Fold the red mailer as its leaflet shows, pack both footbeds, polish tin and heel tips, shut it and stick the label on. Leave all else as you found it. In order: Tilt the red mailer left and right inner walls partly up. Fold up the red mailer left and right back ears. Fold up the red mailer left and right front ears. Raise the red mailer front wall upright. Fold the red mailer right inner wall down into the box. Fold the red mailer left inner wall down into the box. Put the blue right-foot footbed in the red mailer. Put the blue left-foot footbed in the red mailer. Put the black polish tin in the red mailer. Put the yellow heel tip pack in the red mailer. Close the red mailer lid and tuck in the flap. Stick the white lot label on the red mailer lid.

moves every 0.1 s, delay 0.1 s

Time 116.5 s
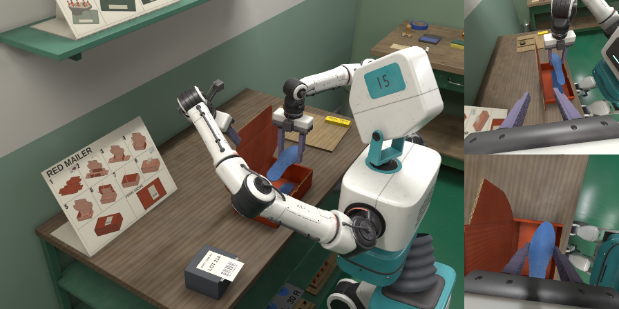C534 R546747608500600500584500446061e613681645 L493702572534577555585500447062e508685481

R492546490e485515502
R498547497e490517506
R500544499e492516506
R500536500e494514505
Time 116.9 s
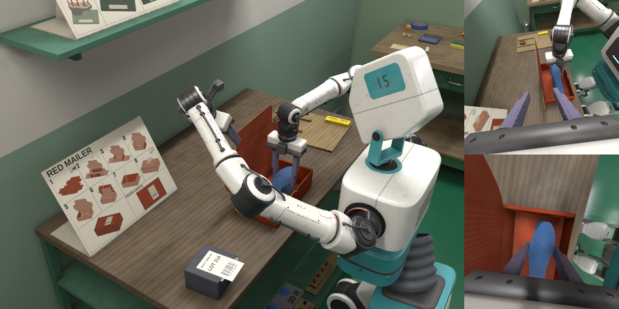C534 R542766604500600500584500446061e605686644 L493702573534577555585500447062e508685481

R500528501e495511503
R500519501
R500511501500499500513
hold
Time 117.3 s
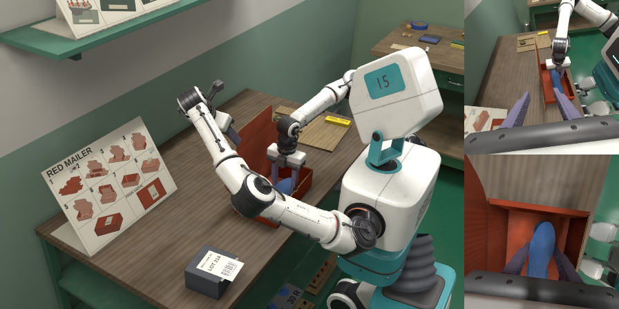C534 R542777604500600500584500446061e603691646 L493702573534577555585500447062e508685481

R500501500500500500500
hold
hold
hold
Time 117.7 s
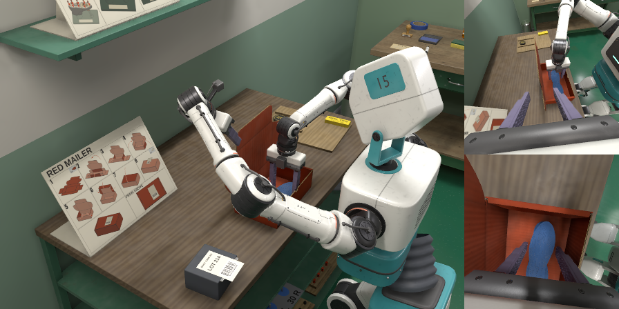C534 R542778604500600500584500446074e602692646 L493702573534577555585500447062e508685481

hold
hold
R500488500
R500475500
R500461501
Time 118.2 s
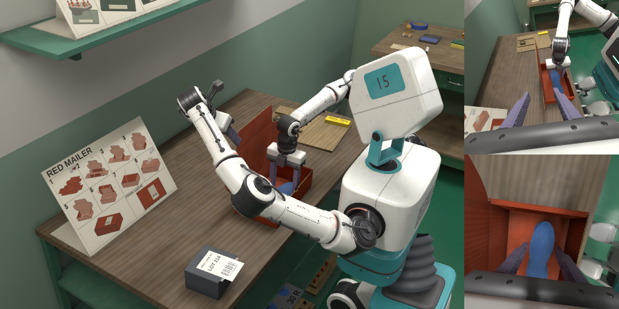C534 R542775604499600500584500446074e603691646 L493702573534577555585500447062e508685481

R503453504
R510454514501499500500e519482500
R517462526503498499500
R523477536504497499500
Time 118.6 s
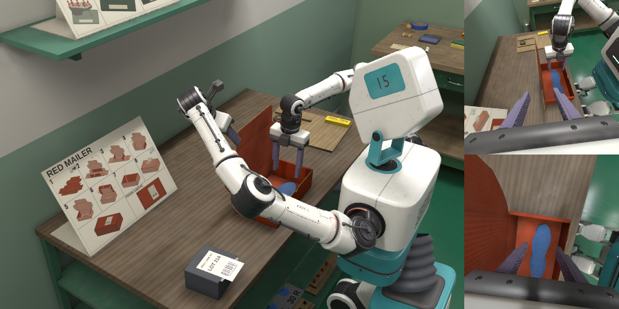C534 R545756609499600501585501447074e609684645 L493702573534577555585500447062e508685481

R527489542504497499503
R529495546504497498500
R529496546504497498500e536506514
R529496545505497499500e536506511
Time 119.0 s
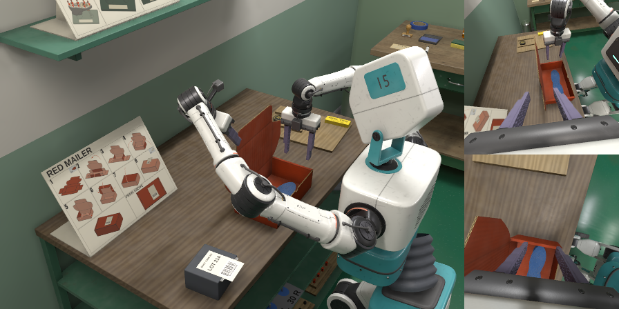C534 R557751627501600507587503451074e623685652 L493702573534577555585500447062e508685481

R529496545505497499500e535509511
R529496546505497498500e533511510
R529495546505497498500e532512508
R527496546505497498500e530513506
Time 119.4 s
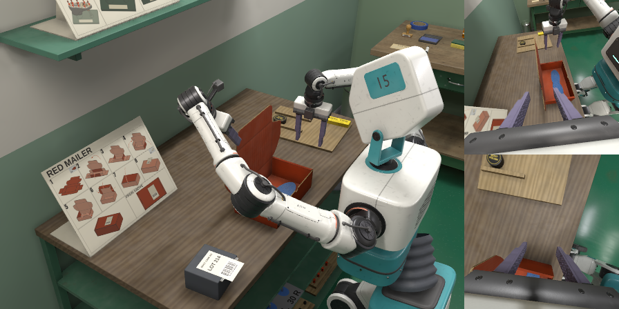C534 R570749646501599513590505456077e639689657 L493702573534577555585500447062e508685481

R523496548505497498500e525512504
R511497550506497498500
R498499551507496498503
R483501549508495497500
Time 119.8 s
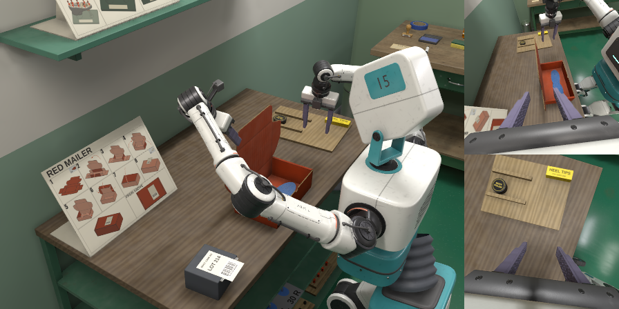C534 R578747668503598520592506461077e650694659 L494702573534577555585500447062e508685481

R473501547508495497500
R468502545508495497500
R467502544508495497500e463494495
R466502544508495497500
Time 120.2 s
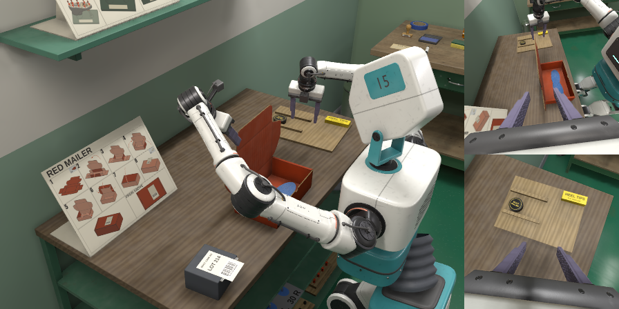C534 R567748688506595530595504468080e639694659 L493702573534577555585500447062e508685481

R466502545508495498500
R466503545508494498500
R467503545508494498500
R473508546508495498500
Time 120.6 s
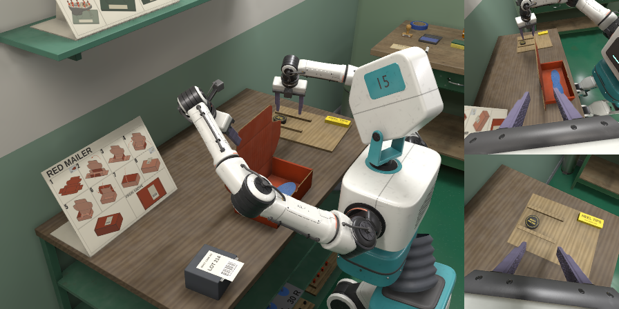C534 R554749708508591540597502476080e622694656 L493702573534577555585500447062e508685481

R480514547508495498500
R491522545507495499500
R499525540506496499500
R503521530505498499500
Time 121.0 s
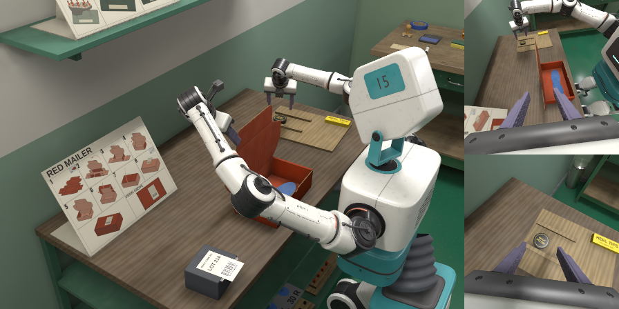C534 R549756727508587549598501482080e607702653 L493702573534577555585500447062e508685481

R502514518
R500507508502499500500
hold
hold
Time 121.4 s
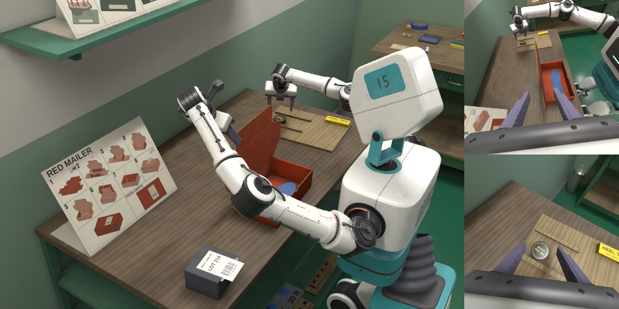C534 R550761734508585552599500484080e605707654 L493702573534577555585500447062e508685481

hold
R499510500500500500495
R499520500500500500490
R499528501
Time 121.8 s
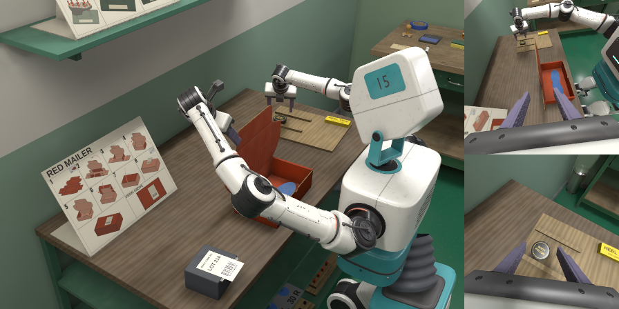C534 R550764734508585552599500484080e605708654 L493702572534577555585500447062e508685481

R499529500
R499524500
R500515500
R500507500
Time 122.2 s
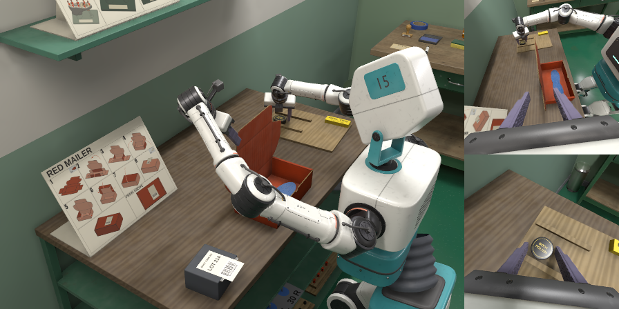C534 R550775734508585552599500484070e605713655 L493702573534577555585500447062e508685481

hold
hold
R499499499500500500477
hold
R500500500
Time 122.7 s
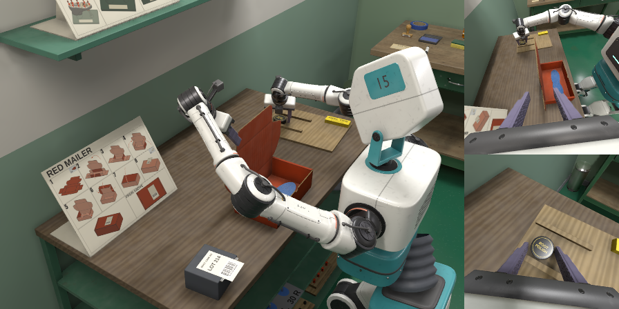C534 R550776734508585552599500484070e605713656 L493702573534577555585500447062e508685481

hold
hold
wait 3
R500497500
R500492500
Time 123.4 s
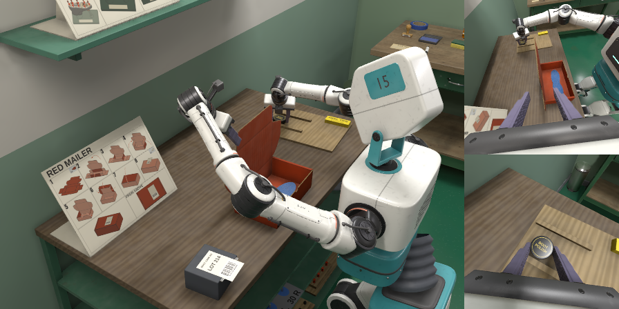C534 R550775734508585552599500484058e605713656 L493702573534577555585500447062e508685481

R500483500
R500476500
R500470500
R500468500
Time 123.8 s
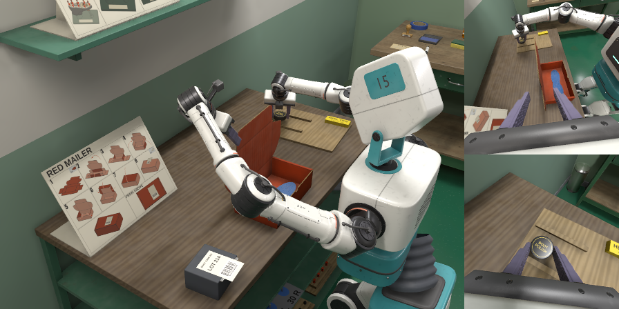C534 R550769734508585552599500484058e605711655 L493702573534577555585500447062e508685481

R500473500500500500500
R500480500
R500490500
hold
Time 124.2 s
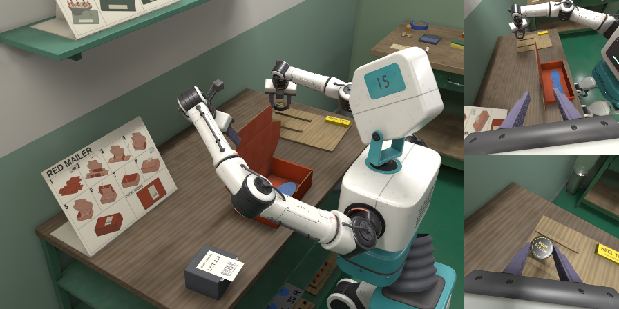C534 R550758734508585552599500484058e604707653 L493702573534577555585500447062e508685481

hold
hold
hold
R502497493500498500500
R504495484499497500500
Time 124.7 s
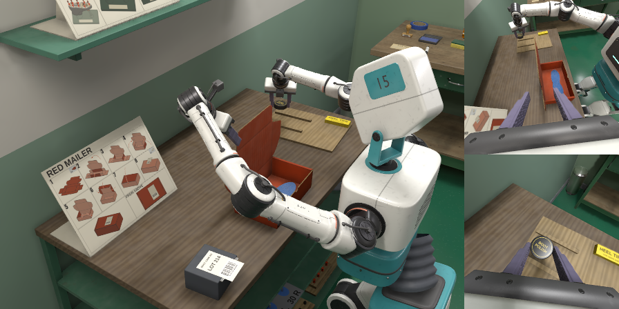C534 R550757734508585552599500484058e603706653 L493702573534577555585500447062e508685481

R507492473498495500500e536479509
R509491463497492500500
R512490455497490499500
R513491450497488499500
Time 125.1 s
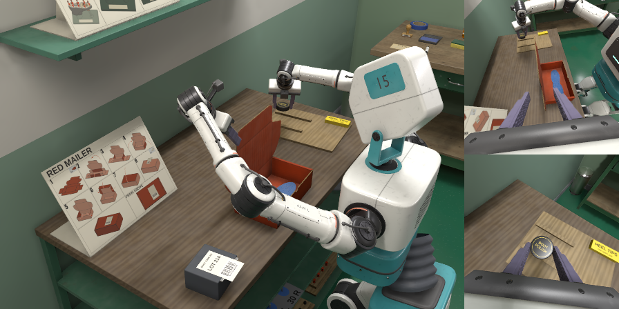C534 R552754723504586552600500492058e618698657 L493702573534577555585500447062e508685481

R514493447498485500500
R514495447498482500500
R514497447499480500500
R514499447499478500500
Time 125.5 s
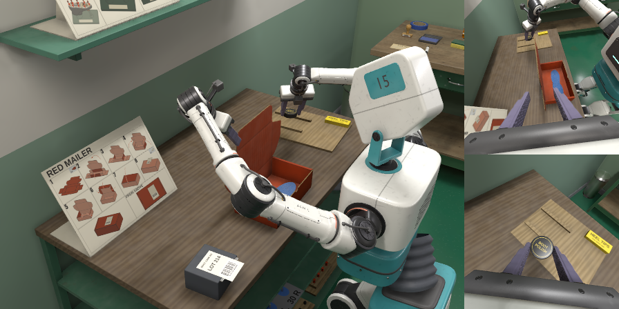C534 R558751701492586550599500515058e638695659 L493702573534576555585500447062e508685481

R514500446499478500500
R514500447499478500500
R514500447500477500500e529508498
R514500446500477500500
